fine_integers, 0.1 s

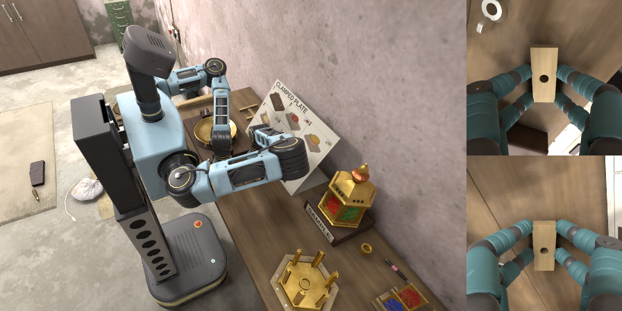R 397 -58 17, 1 0 -100, 95 -31 1, 22, tips 19 -19 131, 19 19 131, -19 19 131, -19 -19 131. L 258 -29 16, 0 0 -100, -90 -43 -1, 22, tips 19 19 131, 19 -20 131, -19 -19 131, -19 19 131. Base. Camera 10 -657 896, 28 61 -74, 91 -42 0
39738,-5780,1721,25356,18447,45,2198,1886,-1872,13119,1857,1946,13086,-1857,1898,13122,-1857,-1920,13096,25755,-2897,1607,-26537,16714,-25,2229,1857,1896,13066,1857,-1953,13063,-1857,-1920,13099,-1857,1904,13098,0,0,0

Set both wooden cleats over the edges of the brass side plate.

39766,-5869,2013,25361,18442,44,566,1886,-315,12443,1857,-507,12007,-1857,-543,12040,-1857,442,12017,25797,-2852,1917,-26536,16710,-19,514,1857,354,12422,1857,432,12018,-1857,531,12022,-1857,-455,12020,3,10,-3
